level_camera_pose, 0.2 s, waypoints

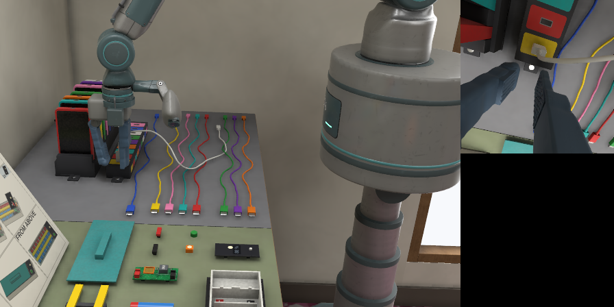R -220 488 1040, 0 100 0, 100 0 2, 25. Base. Camera 539, 2 40 91, 100 -4 0
R445622510500600500600500502025 B500500500

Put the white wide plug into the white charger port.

R445622513500600500600500501025
